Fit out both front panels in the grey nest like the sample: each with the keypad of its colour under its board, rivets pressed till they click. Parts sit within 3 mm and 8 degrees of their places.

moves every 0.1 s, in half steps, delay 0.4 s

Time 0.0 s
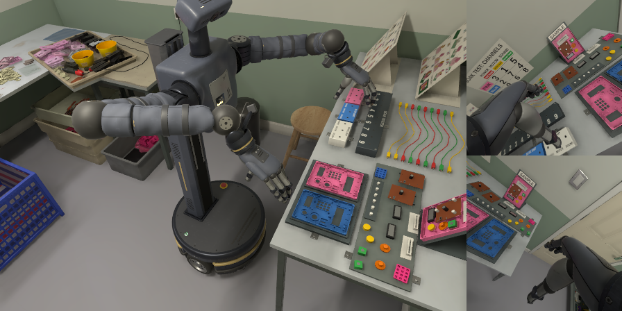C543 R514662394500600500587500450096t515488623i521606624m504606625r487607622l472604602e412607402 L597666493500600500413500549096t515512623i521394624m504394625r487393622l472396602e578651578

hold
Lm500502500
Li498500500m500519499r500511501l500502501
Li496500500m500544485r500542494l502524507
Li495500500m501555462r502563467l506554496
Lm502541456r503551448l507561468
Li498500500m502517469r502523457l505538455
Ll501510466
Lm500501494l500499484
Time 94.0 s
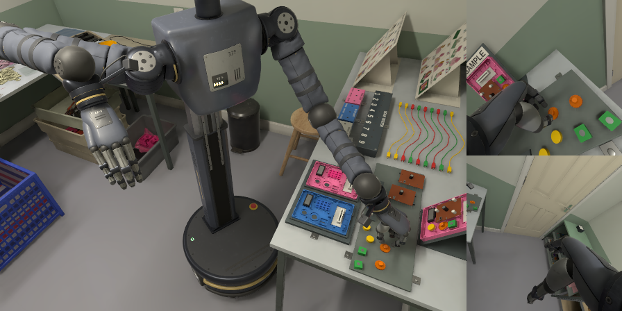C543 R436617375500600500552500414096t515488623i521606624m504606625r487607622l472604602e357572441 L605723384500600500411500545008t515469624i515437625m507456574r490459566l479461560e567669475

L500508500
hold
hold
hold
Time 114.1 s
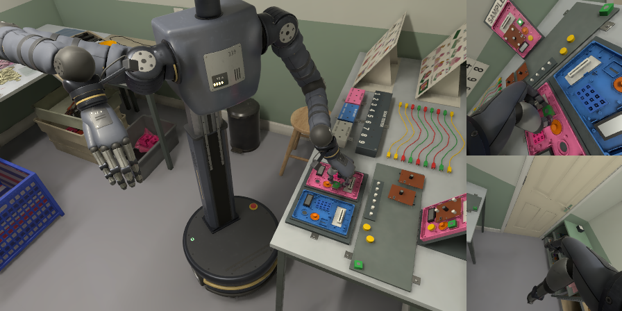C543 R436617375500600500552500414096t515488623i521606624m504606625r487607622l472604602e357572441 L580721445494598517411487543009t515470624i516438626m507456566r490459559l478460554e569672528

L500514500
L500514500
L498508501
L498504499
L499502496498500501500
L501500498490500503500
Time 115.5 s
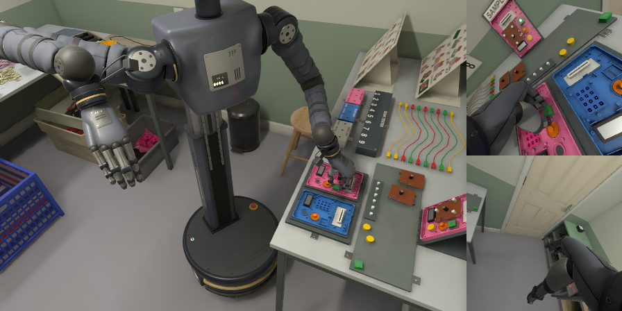C543 R436617375500600500552500414096t515488623i521606624m504606625r487607622l472604602e357572441 L581725444491599505411490545009t515471624i516438626m507456566r490459559l478460554e568670535

L502500499
hold
hold
Lt501497499i500503499
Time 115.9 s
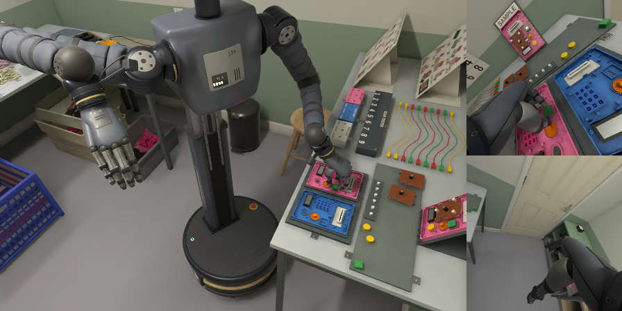C543 R436617375500600500552500414096t515488623i521606624m504606625r487607622l472604602e357572441 L580725445499600500411499545009t515471624i516438626m507456566r490459559l478460554e566671537

Lt500501500i500501500
Lt500501500i500498500
Lt500502500i500497500
Lt500503500i500496500
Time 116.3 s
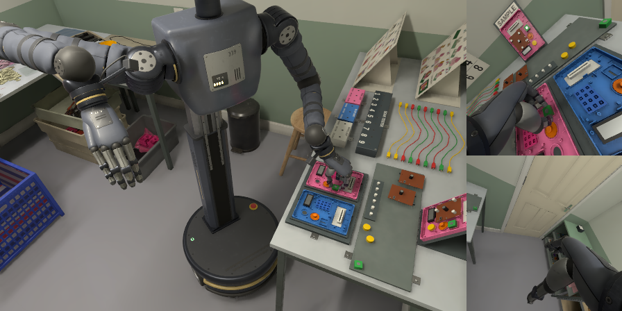C543 R436617375500600500552500414096t515488623i521606624m504606625r487607622l472604602e357572441 L580725445499600500411499545009t515471624i516438626m507456566r490459559l478460554e566671537

hold
Lt500501500i500498500m500500502r500500502l500500502
Lm500501505r500500504l500500503
L500494500m500500506
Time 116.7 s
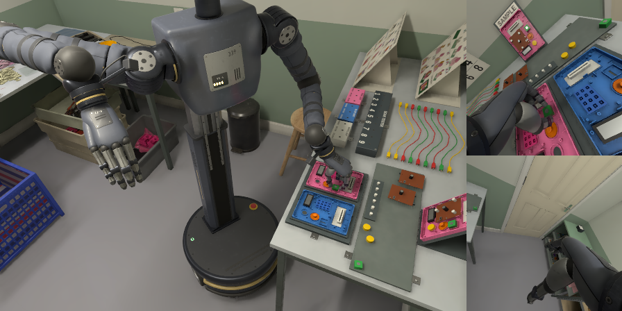C543 R436617375500600500552500414096t515488623i521606624m504606625r487607622l472604602e357572441 L580725445499600500411499545012t515473624i516435626m507456566r490459559l478460554e566671537

L500484500m499500505r500500503
L499474490l500500502
L500468473500498500500m500500502r500500502
L501472446500494500500
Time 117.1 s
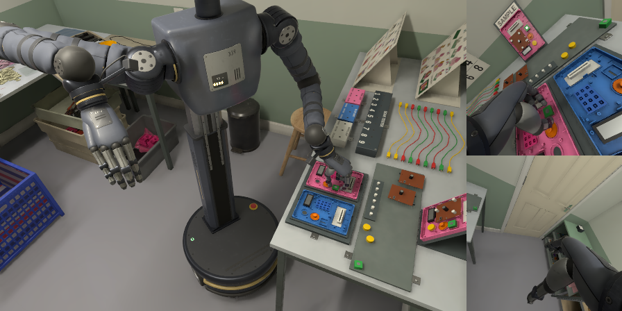C543 R436617375500600500552500414096t515488623i521606624m504606625r487607622l472604602e357572441 L580725445499600500411499545015t515475624i516433626m507457569r490459562l478460556e566671537

L500486416500492500500r500500502e494532408
L500496396502490499500r500501501l501501501e489530386
L502498389500490500500
L502498389500490500500
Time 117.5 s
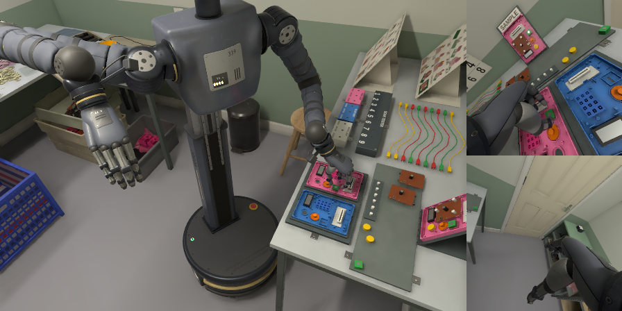C543 R436617375500600500552500414096t515488623i521606624m504606625r487607622l472604602e357572441 L580719441499600500410499544015t515475624i516432626m506457573r490459565l478460558e566673530

L501500389500490500500
L499500390499490498500
L501500389499490498500i499500500
L501500389498490501500
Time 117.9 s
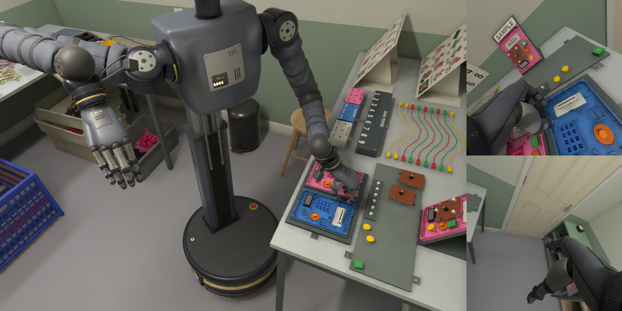C543 R436617375500600500552500414096t515488623i521606624m504606625r487607622l472604602e357572441 L581718418499600501407499537015t515474624i516432626m507457574r490460566l479461559e562678505

L501500389498490501500e483462386
L501504398499490498500e484452390
L502512408499492498500e481446401
L501518433e489452428
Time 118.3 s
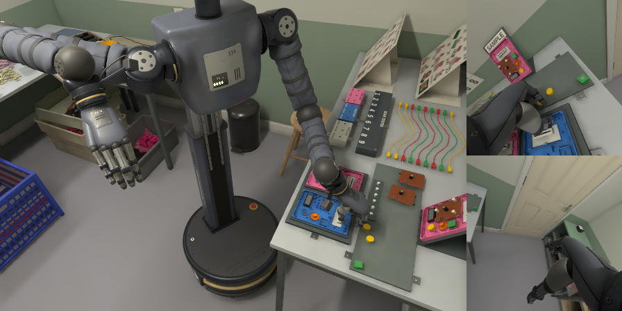C543 R436617375500600500552500414096t515488623i521606624m504606625r487607622l472604602e357572441 L581718394499600501405499530015t515474624i515432626m507457574r490460566l479461559e557675479

L500518471e502474466
L503514497
hold
hold
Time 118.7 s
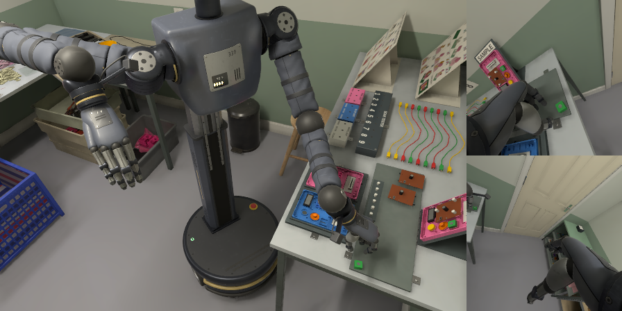C543 R436617375500600500552500414096t515488623i521606624m504606625r487607622l472604602e357572441 L581720372500600501403499524015t515474624i515432626m507457574r490460566l479461559e553664458

hold
hold
hold
hold
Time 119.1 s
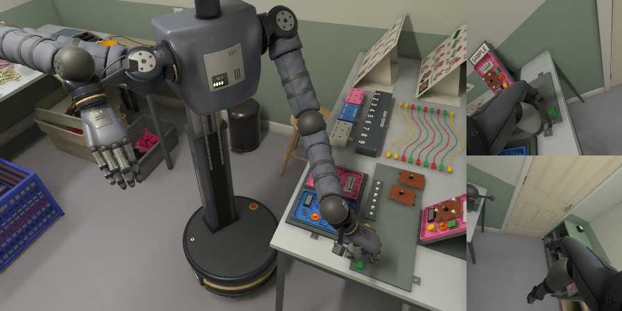C543 R436617375500600500552500414096t515488623i521606624m504606625r487607622l472604602e357572441 L581722370500600501403500524015t515474624i515432626m507457574r490460566l479461559e554663457

hold
L500500500
hold
L498506499
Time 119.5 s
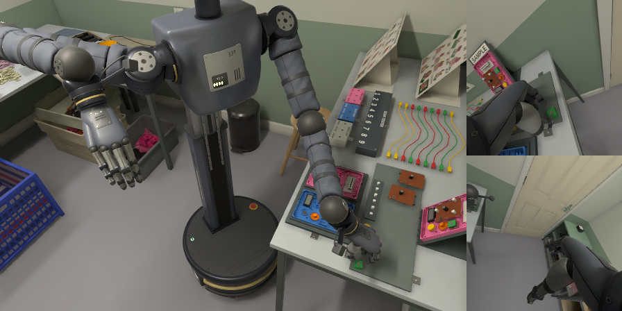C543 R436617375500600500552500414096t515488623i521606624m504606625r487607622l472604602e357572441 L581722370500600500403500524015t515474624i515432626m507457574r490460566l479461559e554663457

L498514501e506496498
L500520500498498501500e507494496
L502522501e505494494
L500516500
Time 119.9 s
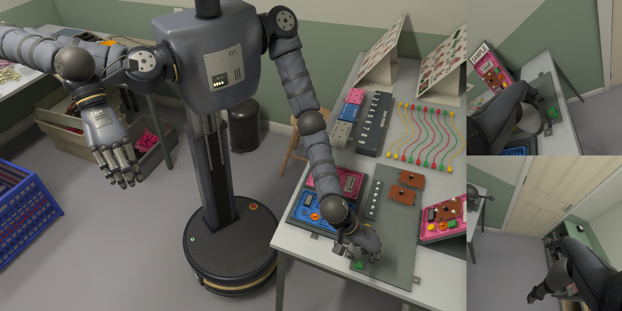C543 R436617375500600500552500414096t515488623i521606624m504606625r487607622l472604602e357572441 L581722370500600500403500524015t515474624i515432626m507457574r490460566l479461559e554663457

hold
hold
L500500500
hold
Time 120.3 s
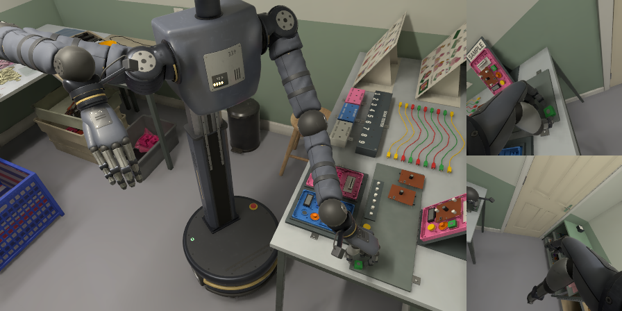C543 R436617375500600500552500414096t515488623i521606624m504606625r487607622l472604602e357572441 L581727370500600500403500523015t515474624i515432626m507457574r490460566l479461559e555662456

hold
Lt500496500i501505500
Lt500495500i501506500
Lt500495500i501506500
Lt500496500i500506500
Lt500497499i500505498
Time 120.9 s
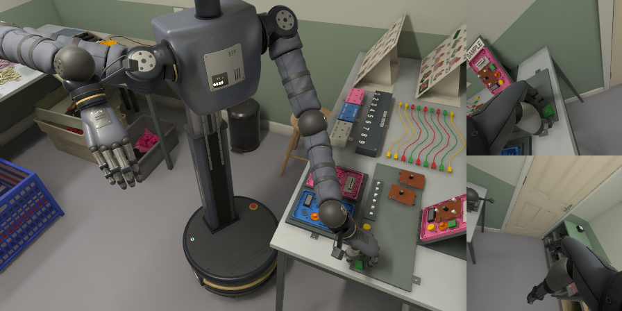C543 R436617375500600500552500414096t515488623i521606624m504606625r487607622l472604602e357572441 L581727370499600500403500523015t515474624i515432626m507457574r490460566l479461559e555662456

Lt500495498i500507497m500500497r500500497l500500498
L501500502t500494498i501506498
L501492502t500491498i501507499m500500497r500500497l500500497
L501482502m500500497r500500497
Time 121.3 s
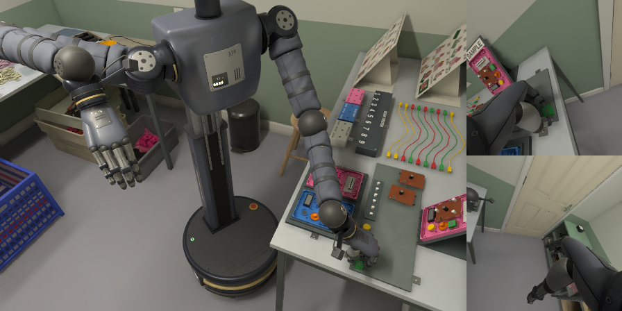C543 R436617375500600500552500414096t515488623i521606624m504606625r487607622l472604602e357572441 L581727370500600500403500523009t515471625i515437626m507457574r490460566l479461559e555662456

L497466505502502501500t501492499m500500497l500499498
L492456517505506503500
L480462544507510504500i501508498m500500498r500499498l500499498
L467478572509514503500
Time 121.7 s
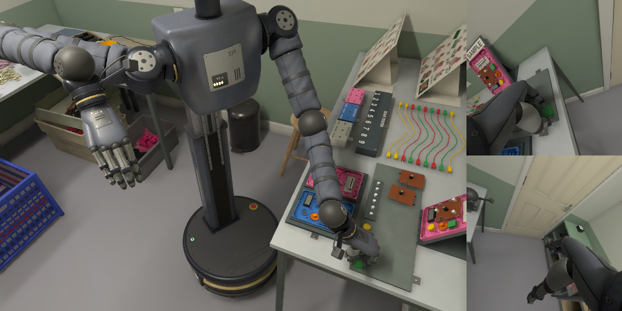C543 R436617375500600500552500414096t515488623i521606624m504606625r487607622l472604602e357572441 L581726370499600500403500523009t515471624i515438626m507457571r490460563l479461557e555662456

L460490589512514505500
L457498594512514505500m500499499r499499499e519534578
L454500593512516505500
L456504590512516507500
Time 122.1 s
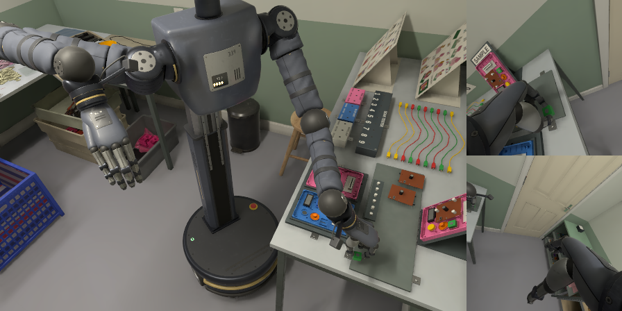C543 R436617375500600500552500414096t515488623i521606624m504606625r487607622l472604602e357572441 L577718377498600504404497528009t515471625i515438626m507457568r491460560l478460554e559667466

L461512580510512505500
L469522565507510504500
L482520539505506503500
L493514512
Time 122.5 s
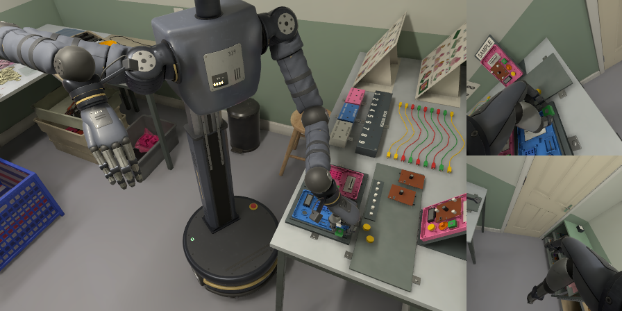C543 R436617375500600500552500414096t515488623i521606624m504606625r487607622l472604602e357572441 L568717397495599512408491539009t515471625i515438626m507456567r490459559l478459554e562674483

L500508500
hold
hold
hold
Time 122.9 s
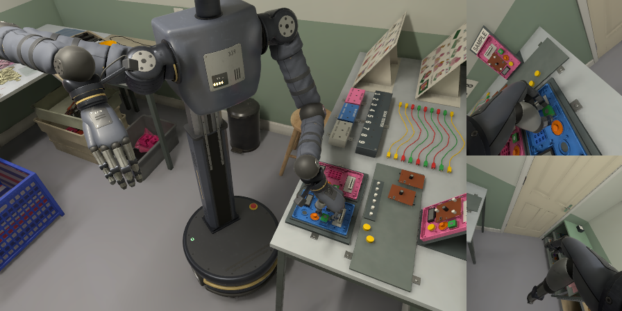C543 R436617375500600500552500414096t515488623i521606624m504606625r487607622l472604602e357572441 L563721409494598517411487544009t515471625i515438626m507456566r490459559l478459554e562676491

hold
L500508500
L499514498
L499514498
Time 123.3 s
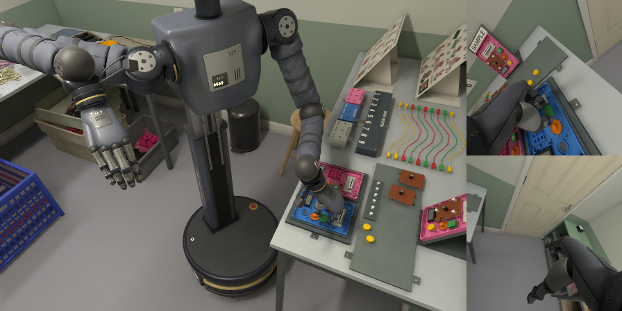C543 R436617375500600500552500414096t515488623i521606624m504606625r487607622l472604602e357572441 L563721409494598517411487543009t515471625i515438626m507456566r490459559l478459554e562676490

L499508498
L498504499
L499502496
L502500499493500504500
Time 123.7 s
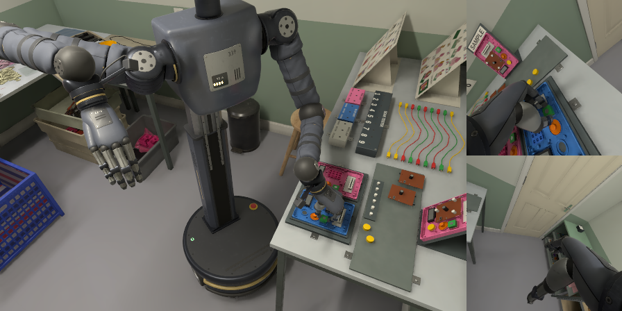C543 R436617375500600500552500414096t515488623i521606624m504606625r487607622l472604602e357572441 L563723409494598517411487543009t515471625i515438626m507456566r490459559l478459554e561677490

L505500503483500507500
L506502505483500505500
L503502503486500502500e511500524
L499504504489500491500
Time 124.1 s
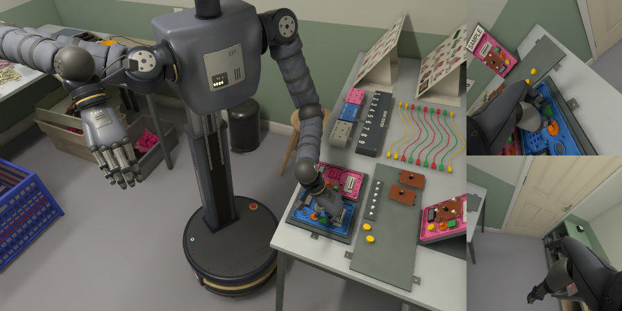C543 R436617375500600500552500414096t515488623i521606624m504606625r487607622l472604602e357572441 L562724408494598517411487543009t515471625i515438626m507456566r490459559l478459554e561677490

L495506506488500481500
L494504502491500484500
hold
hold
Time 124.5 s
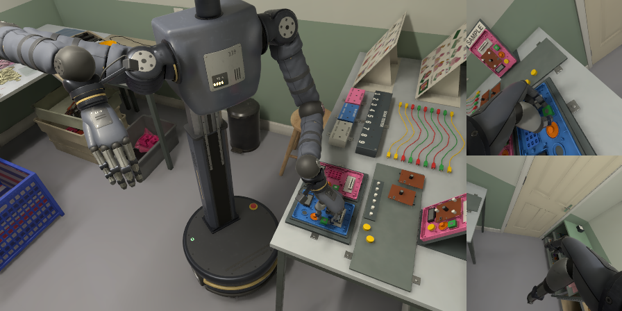C543 R436617375500600500552500414096t515488623i521606624m504606625r487607622l472604602e357572441 L563725408491599505411490545009t515471625i515438626m507456566r490459559l478459554e563677497

hold
Lt500496499i501504499
Lt500499500i500501500
Lt500502500i500498500
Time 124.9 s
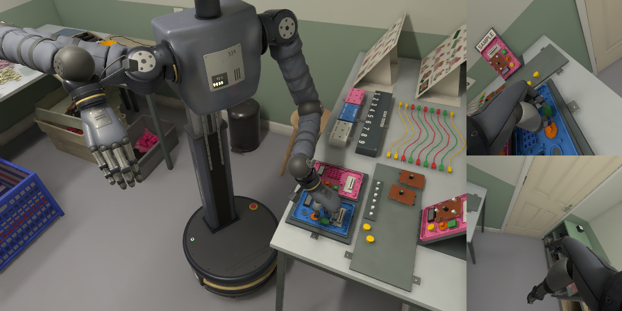C543 R436617375500600500552500414096t515488623i521606624m504606625r487607622l472604602e357572441 L563725409500600500411500545009t515471625i515438626m507456566r490459559l478459554e562678498

Lt500503500i499497500
Lt500504500i499496500
Lt500505500i499494500m500500502r500500502l500500501
Lt500502499i500497499r500502503l500500502
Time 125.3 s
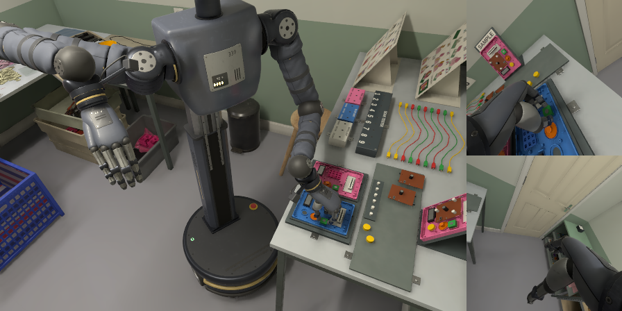C543 R436617375500600500552500414096t515488623i521606624m504606625r487607622l472604602e357572441 L563725409500600500411500545010t515471625i515438626m507456566r490459559l478459554e562678498

Lt500499499m499499503r500502503l500500503
Lm499500502r500501503l500500502
Lm500500502l500500502
L500492500m500500502r500500502
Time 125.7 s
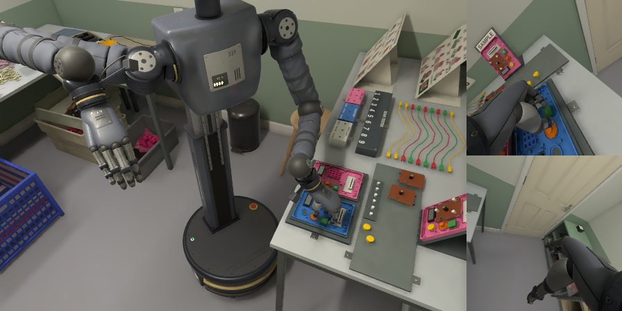C543 R436617375500600500552500414096t515488623i521606624m504606625r487607622l472604602e357572441 L563725409500600500411500545016t515475625i515433626m507456567r490459559l478459554e562678498

L500480500m500500502r500500502
L500470500i500501500m500500502l501500501
L501466502m500500502r500499502
L501472502l501501501
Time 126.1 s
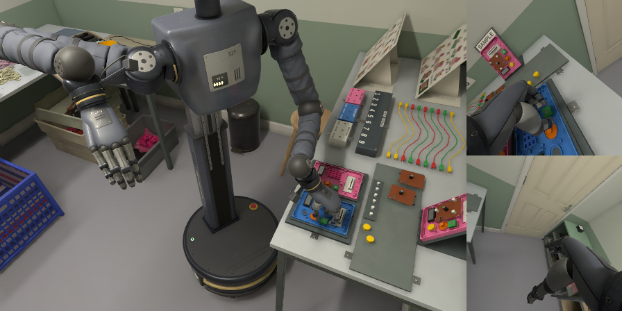C543 R436617375500600500552500414096t515488623i521606624m504606625r487607622l472604602e357572441 L562725409500600500411500545016t515475624i515432625m506456570r490460563l478459557e562678498

L500486500m500500502
hold
Lm500501501l500501501
hold
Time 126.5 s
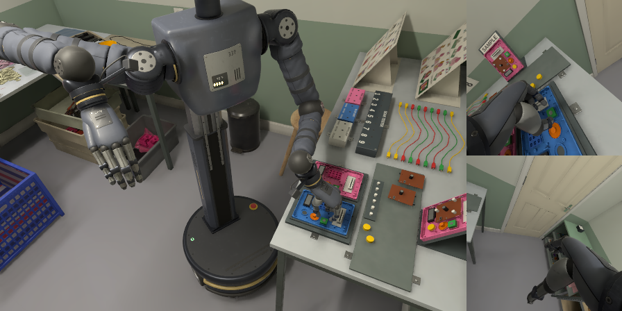C543 R436617375500600500552500414096t515488623i521606624m504606625r487607622l472604602e357572441 L562719409500600500411500545016t515475624i515432625m506456572r490460566l478460558e563678498

hold
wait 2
Lt500500501i500498501
Lt499508502i499489502
Lt499522502i499475501
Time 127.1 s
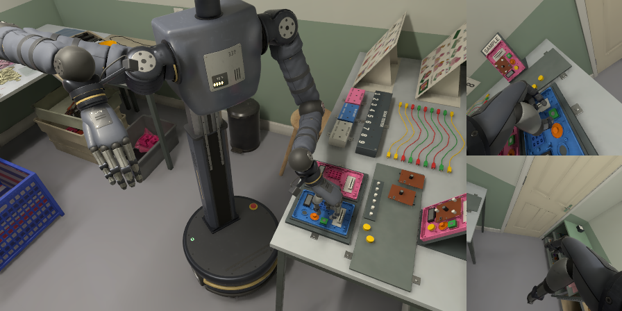C543 R436617375500600500552500414096t515488623i521606624m504606625r487607622l472604602e357572441 L562718409500600500411500545015t515475624i515432625m507457574r490460566l478461560e563678498

Lt500532499i500468498
Lt501529497i501474496
hold
hold
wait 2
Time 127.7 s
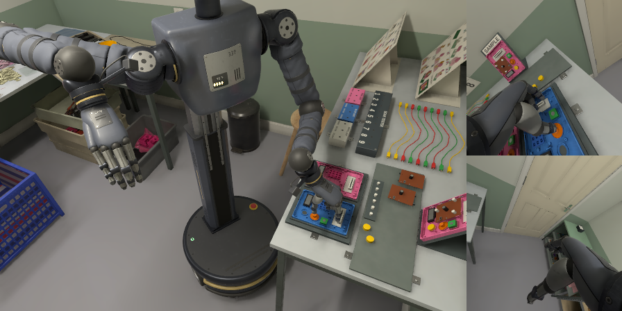C543 R436617375500600500552500414096t515488623i521606624m504606625r487607622l472604602e357572441 L562718409500600500411500545048t514495626i514408627m506457574r490460566l478461560e563678498

L514500504t500492501i500508501
L531500512t500489501i500512501
L550502521t500486501i500510500
L568504526500502500500t500489496i500505498e541482534
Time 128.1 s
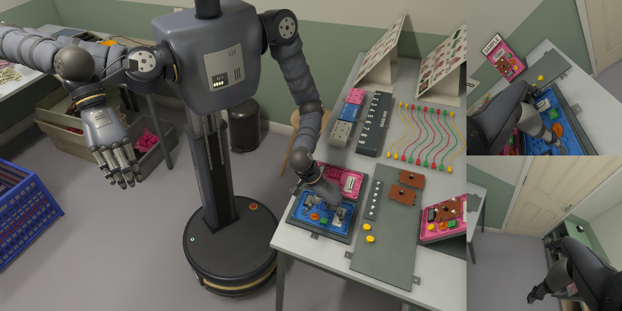C543 R436617375500600500552500414096t515488623i521606624m504606625r487607622l472604602e357572441 L562718409500600500411500545070t515512623i515397625m506457574r490460566l478461560e563678498

L584506531t500489490i500507489e550474543
L594504537500502500500t500488483i500511482
L597506538501504502500t501490486i501510484
L597506538t501489492i502509492
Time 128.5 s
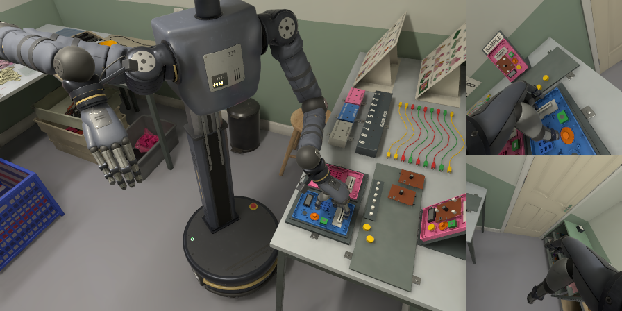C543 R436617375500600500552500414096t515488623i521606624m504606625r487607622l472604602e357572441 L570718412500600500411500545051t516499624i515410626m506457574r490460566l478461560e566676501

L597504538498504501500t501489497i502510498
L597504538t501488499i501512500e542462542
L597506538500502500500t500500499i500501499r500500499e539462534
L596506536500504500500t500499499i500501499m500500498r500500498l500500498e534464530
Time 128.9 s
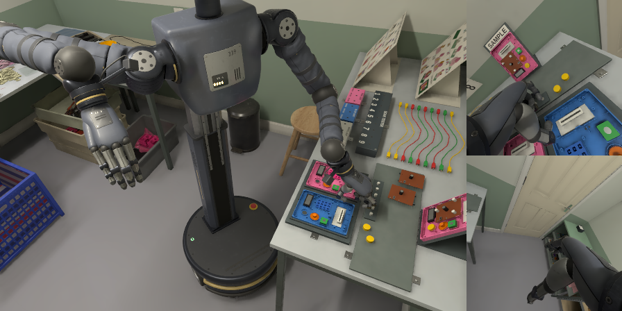C543 R436617375500600500552500414096t515488623i521606624m504606625r487607622l472604602e357572441 L593720420499600501412499548028t517483607i516424608m506457574r490460566l478461560e578669513

L596506536t500501500i500503500m499500500r500500499l501500500e531464526
L594504537499502498500t500498500m500500501r500500501
L587506533499502498500t500496500r500500501l500500501
L573508528t500498499i500501499
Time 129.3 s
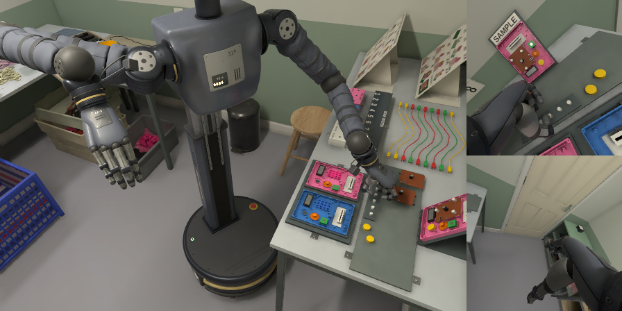C543 R436617375500600500552500414096t515488623i521606624m504606625r487607622l472604602e357572441 L612721427499600500413499549016t517475606i517431607m506457574r490460566l478461560e585663519

L545506518t501495499i501504498m500500498r500500498l500499498
L519506507t500501500i500501500m500499500r500500499l501500500
L504504501t500499500i500503500m500500499l501500499
L500502500500500500500t500500501i500498501m500500501r500500501l500500501
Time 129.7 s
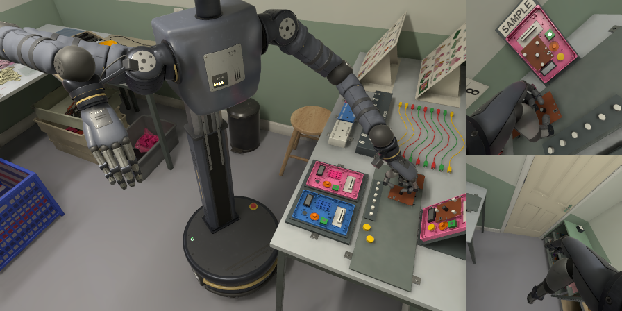C543 R436617375500600500552500414096t515488623i521606624m504606625r487607622l472604602e357572441 L634722435499600500414499551011t517472606i518435608m506457574r490460566l479461560e592655524

L498500501
Ll500500501
hold
hold
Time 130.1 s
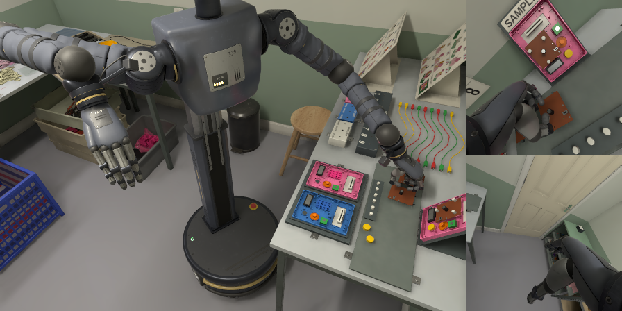C543 R436617375500600500552500414096t515488623i521606624m504606625r487607622l472604602e357572441 L636723436499600500414499551009t517471606i518437607m506457574r490460566l479461559e592655524

L500508500
L500518500
L500528500498502501500
L500532500
L498524501
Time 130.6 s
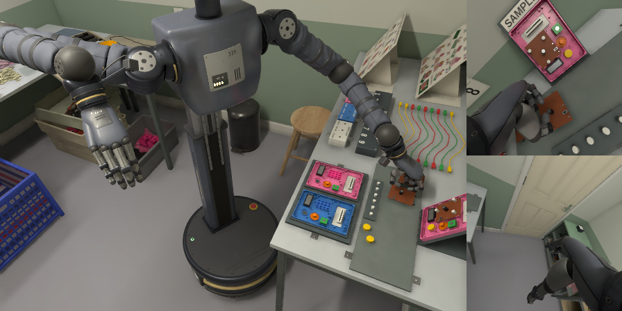C543 R436617375500600500552500414096t515488623i521606624m504606625r487607622l472604602e357572441 L636724437499600500414499551010t518471607i518435608m506457574r490460566l479461560e592655524

L498512501
hold
hold
hold
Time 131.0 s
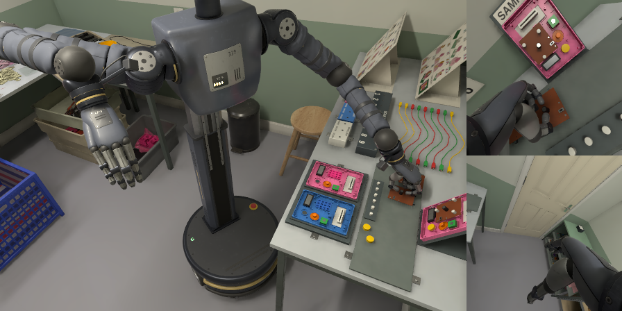C543 R436617375500600500552500414096t515488623i521606624m504606625r487607622l472604602e357572441 L636729436499600499415499552010t518471607i518435608m506457574r490460566l479461560e590657523

Lt500495500i500505500
hold
Li500505500
Lt500498500i501505500
Li501505500
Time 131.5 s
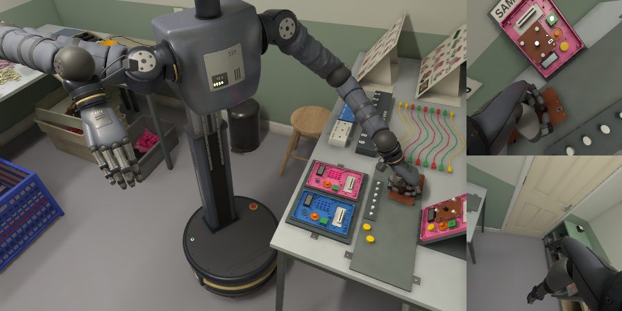C543 R436617375500600500552500414096t515488623i521606624m504606625r487607622l472604602e357572441 L636730437499600499415500552008t518470607i518436608m506457574r490460566l479461560e590657523

Lt500502499i500501499
Lt500499498i500502498m500500498r500500498l500500498
Lt501496497i501503497m500500497r500500497l501500497
L500496500i501503498m500500497
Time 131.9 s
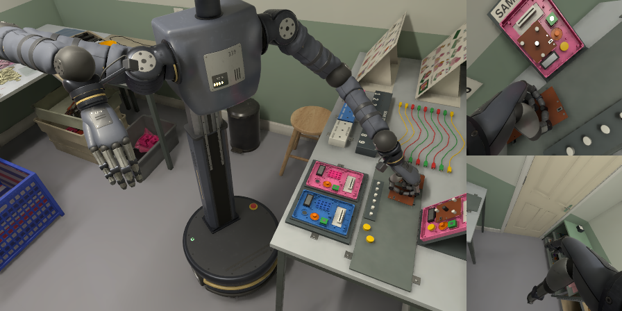C543 R436617375500600500552500414096t515488623i521606624m504606625r487607622l472604602e357572441 L636730437499600499415500552002t518466607i519442608m506457574r490460566l479461560e590657523

L500488500t501495498i501505498m500500497r500500497l501499497
L496476499t500496499m500500497r500500497
L485460498500498500500m500500497l500500498
L458460494m500500497r500500497l500500498
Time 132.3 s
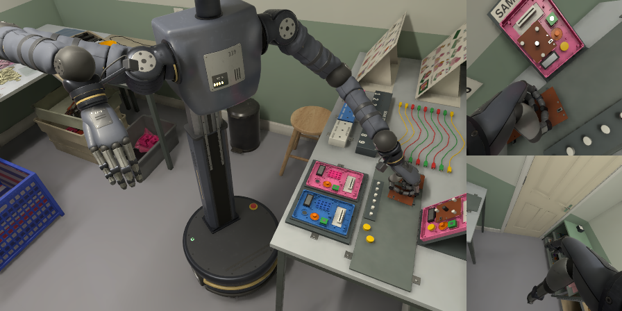C543 R436617375500600500552500414096t515488623i521606624m504606625r487607622l472604602e357572441 L636730436499600499415500552002t518466605i519442607m507457571r490460563l479461557e590657523

L424476489500498500500t500495498m500500497l500500498
L400490486498496499500e480518510
L391496484498496499500i501505498m500500497r500499498l500499498
L390498482
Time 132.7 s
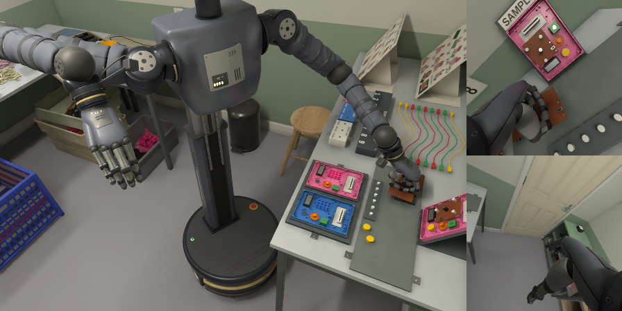C543 R436617375500600500552500414096t515488623i521606624m504606625r487607622l472604602e357572441 L632723436499600499414500551001t518466606i519443607m507456568r490460560l479460554e591656525

L390500482500496500500
L391502484t501495498m500499499r500499499l500499499
L391502484498496499500
L393500484498496499500e454538478
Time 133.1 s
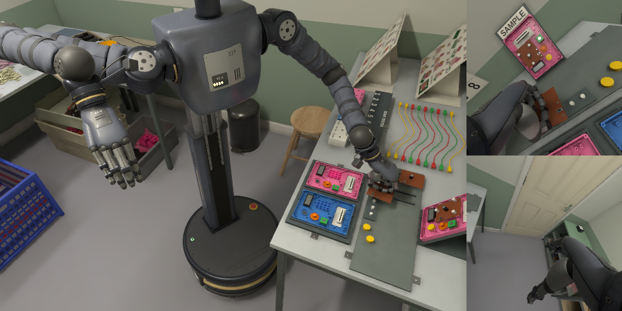C543 R436617375500600500552500414096t515488623i521606624m504606625r487607622l472604602e357572441 L609721433500600497413502549001t517466606i519443608m507456564r490459558l478459552e585661527

L390500482m500499499r499499499e453536474
L397506485500498500500e448536474
L411516487500498500500e449532476
L436520490500498500500e461522482
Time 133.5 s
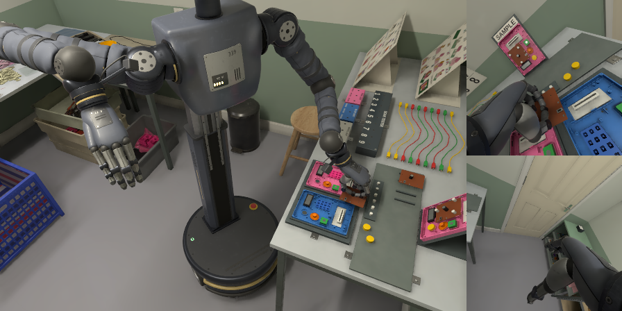C543 R436617375500600500552500414096t515488623i521606624m504606625r487607622l472604602e357572441 L585722429501600496411503546002t518466606i519443608m507456563r490458557l478458551e574670523

L472520496
L494514500
hold
hold
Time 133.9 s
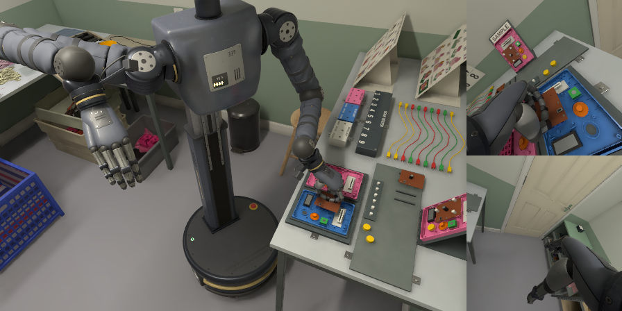C543 R436617375500600500552500414096t515488623i521606624m504606625r487607622l472604602e357572441 L566724426502600496411504545002t518466606i519443608m507455562r490458556l478458551e564677518

hold
hold
hold
hold
